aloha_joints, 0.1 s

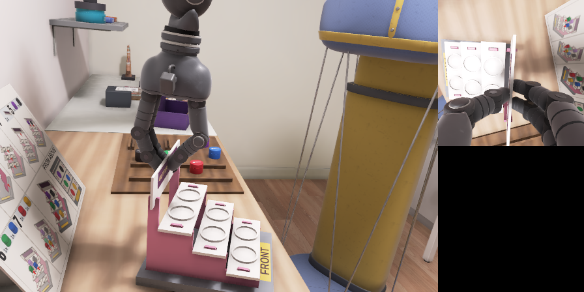R joints 96 10 -123 78 -61 9 -150, 874 -10 971, 4 -4 -100, 62 -78 6, 0, tips 0 -11 176, 15 9 178, -15 9 178. Torso joints 882. Base. Camera 1211 423 1198, -69 -64 -34, -71 70 10
[1.684, 0.177, -2.145, 1.355, -1.069, 0.160, -2.609, 0.00, 0.000, -0.011, 0.176, 0.015, 0.009, 0.178, -0.015, 0.009, 0.178, 0.882, 0.000, 0.000, 0.000]

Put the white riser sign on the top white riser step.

[1.677, 0.176, -2.147, 1.352, -1.064, 0.156, -2.610, 0.00, 0.000, 0.012, 0.163, 0.015, -0.010, 0.168, -0.015, -0.009, 0.169, 0.882, 0.000, 0.000, 0.000]
